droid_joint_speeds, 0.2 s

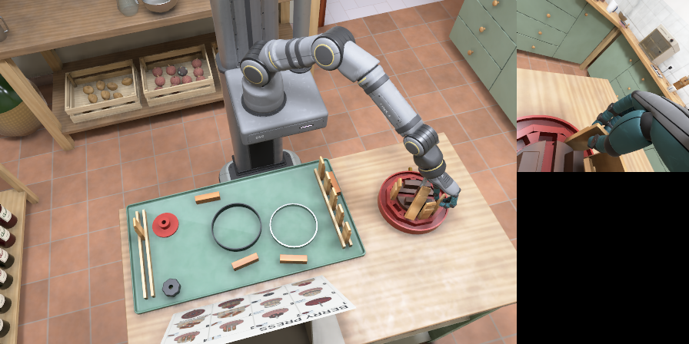R joints -47 48 -16 72 17 22 -5, 548 380 113, 4 3 -100, 84 54 5, 8, tips 12 30 105, 19 51 106, 3 51 105. Torso joints 586. Base. Camera 943 -174 1128, -51 8 -85, 23 97 -5

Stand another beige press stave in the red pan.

[-0.01, -0.06, -0.02, 0.00, -0.01, 0.06, 0.01, 0.74, 0.000, -0.045, 0.000, 0.000, 0.033, -0.001, 0.000, 0.033, -0.001, 0.000, 0.000, 0.000, 0.00]
